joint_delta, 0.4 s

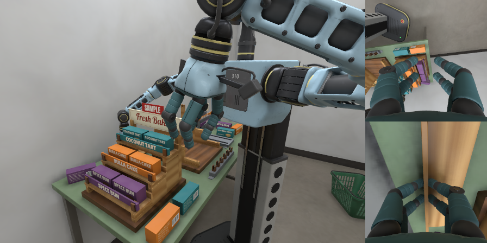R joints 66 63 -102 60 97 -56 -119, 457 -519 11, 0 -1 -100, -41 91 -1, 1, tips 19 -9 129, 19 8 130, -19 9 129, -19 -9 129. L joints 105 70 -79 106 109 -100 -117, 444 280 407, 9 -23 -97, 93 37 0, 30, tips 19 23 131, 19 -23 131, -19 -23 131, -19 23 131. Torso joints 762. Base. Camera 597 559 532, -42 -85 -31, -90 44 0

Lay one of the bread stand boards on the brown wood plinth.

R606609538657438368559499t500521487i500467476m500467477r500533477 L500501500501500500500501t500500500i500499500m500500500r500500500 B500500500
